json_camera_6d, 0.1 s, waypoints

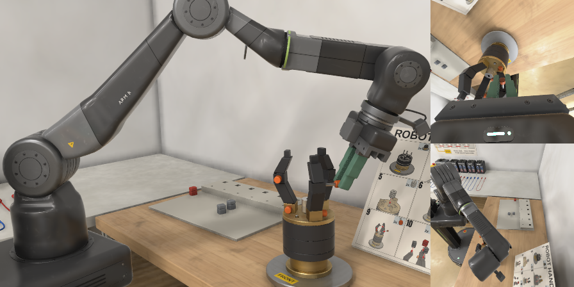R 240 69 902, -37 87 33, 14 40 -90, 13. Base. Camera 466, -4 -98 -19
{"arm": {"position": [0.240, 0.069, 0.902], "rotation": [0.919, 0.284, 0.272, 0.144, 0.400, -0.905], "gripper": 0.013}, "base": [0.000, 0.000, 0.000]}

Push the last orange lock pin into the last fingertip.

{"arm": {"position": [0.234, 0.070, 0.901], "rotation": [0.917, 0.285, 0.280, 0.152, 0.400, -0.904], "gripper": 0.000}, "base": [0.000, 0.000, 0.000]}
